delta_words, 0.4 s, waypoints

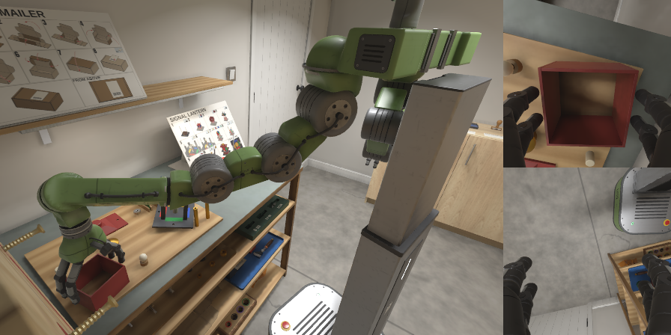R 634 545 1116, 0 100 0, -76 0 -65, 126, tips 18 -74 147, 18 74 147, -18 74 147, -18 -74 147. L -383 566 447, 0 100 0, -40 0 -92, 114, tips 19 65 146, 18 -65 147, -18 -65 147, -18 65 147. Base. Camera 635, 1 48 88, 100 -3 0

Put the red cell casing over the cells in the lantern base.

R right 0 tipaway 0i500500500m500500500 L away 1 close 21t500489500i500512500m500512500r500488500 B500500500
